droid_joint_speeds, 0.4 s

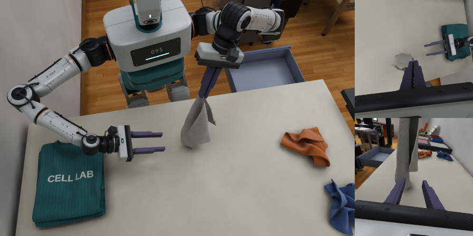R joints 96 67 -106 109 -22 40 -80, 459 -99 961, 14 92 -37, 99 -15 0, 50. L joints 121 31 -71 86 -64 101 57, 439 74 1188, 20 -35 -92, -21 -93 31, 3. Torso joints 277. Base. Camera 830 -144 1871, -44 14 -89, 34 94 -2

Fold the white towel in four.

[-0.11, -0.10, 0.05, -0.08, 0.09, -0.04, -0.11, 0.61, -0.01, 0.01, 0.00, 0.02, 0.00, -0.01, 0.00, 1.00, 0.000, 0.000, 0.000, 0.000]
